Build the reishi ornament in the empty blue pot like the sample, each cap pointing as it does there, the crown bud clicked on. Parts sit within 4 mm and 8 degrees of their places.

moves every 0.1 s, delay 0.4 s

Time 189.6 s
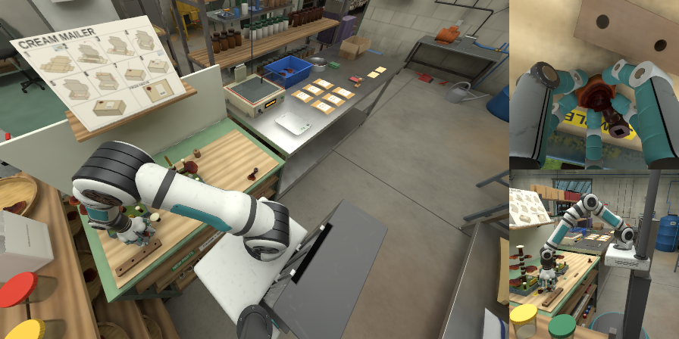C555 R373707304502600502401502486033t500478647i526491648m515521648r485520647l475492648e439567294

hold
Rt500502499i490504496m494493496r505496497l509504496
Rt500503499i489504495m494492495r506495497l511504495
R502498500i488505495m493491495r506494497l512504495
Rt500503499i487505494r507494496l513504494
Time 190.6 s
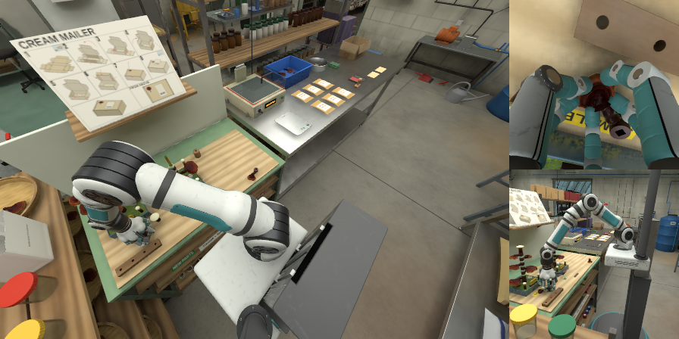C555 R374707304502600502401502486025t500483644i524491647m515519646r486516645l477492647e439567294

R502487501500499499500
R506476507500497499500
R510466514500495500500
R516460521500492500500i487506494
R521459526500490500500
R524461530500490499500i487506493m492492495
R525463532500490499500
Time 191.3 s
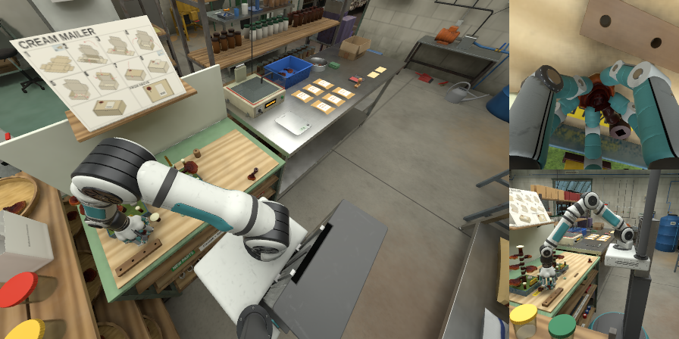C555 R375700306503600502401503483025t500483644i524491647m515519646r486516645l477492647e444561295

R526464533500489499500
R527465533500489499500
R527465533501490499500
R527465533501490499500
R527465533501490499500
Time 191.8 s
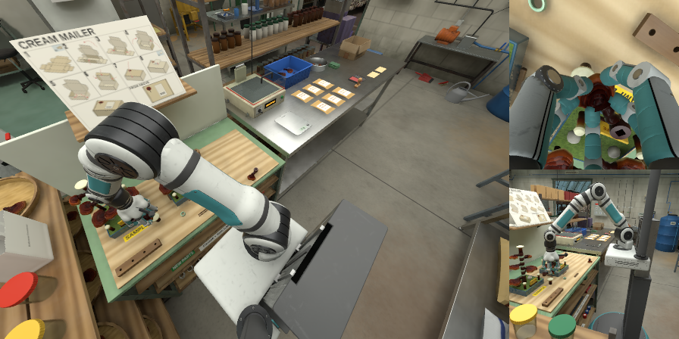C555 R386680320502600502406503466025t500484644i524491647m515519646r486516645l477492647e460547300

R526466534500490499500i488507493
R525466535500490499500t500501499l513505493
R524466536500490500500
R522466537501490500500
R520468539501489499500t500501500r507495497
